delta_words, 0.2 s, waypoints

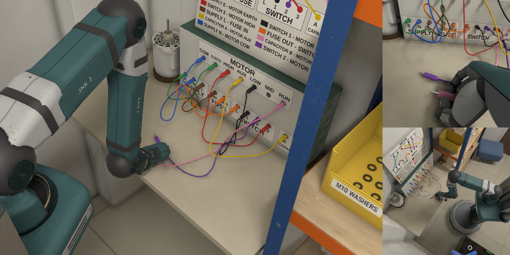R -108 918 825, -24 82 52, 91 0 41, 0, tips 18 36 104, 19 59 106, 6 43 69. Base. Camera 1717, 1 70 72, 100 -1 0

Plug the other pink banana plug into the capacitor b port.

R left 1 up 21 ccw 1t500502500i500498500m500500495 B500500500
